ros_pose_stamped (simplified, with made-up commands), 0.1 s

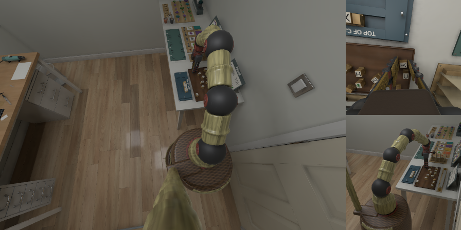R 743 -204 38, 1 0 -100, 100 4 1, 31. Base. Camera 35 175 869, 35 -9 -93, -25 -97 0
pose: {position: {x: 0.7433, y: -0.2042, z: 0.0384}, orientation: {x: 0.692, y: 0.721, z: 0.002, w: 0.003}}
gripper: {position: 0.0314}
base: {forward: 0.0000, left: 0.0000, turn_left: 0.000}

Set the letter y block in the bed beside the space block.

pose: {position: {x: 0.7433, y: -0.2041, z: 0.0387}, orientation: {x: 0.692, y: 0.721, z: 0.002, w: 0.003}}
gripper: {position: 0.0164}
base: {forward: 0.0001, left: 0.0000, turn_left: 0.000}
